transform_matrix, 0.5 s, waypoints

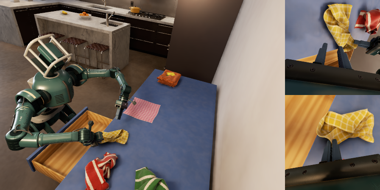R 515 -173 888, 0 58 -82, 77 52 37, 2. L 539 29 928, 4 -63 -77, -8 -77 63, 28. Base. Camera 952 -758 1761, -25 78 -57, 93 37 10
right matrix: -0.640 0.768 -0.004 0.515 0.626 0.525 0.577 -0.173 0.446 0.367 -0.817 0.888; gripper: 0.002
left matrix: 0.996 -0.077 0.039 0.539 -0.035 -0.773 -0.634 0.029 0.079 0.630 -0.772 0.928; gripper: 0.028
base: 0.000 0.000 0.000

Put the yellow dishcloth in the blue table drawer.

right matrix: -0.639 0.769 -0.004 0.515 0.626 0.524 0.577 -0.173 0.446 0.366 -0.817 0.888
left matrix: 1.000 0.006 0.002 0.541 0.005 -0.647 -0.762 0.015 -0.004 0.762 -0.647 0.920; gripper: 0.025
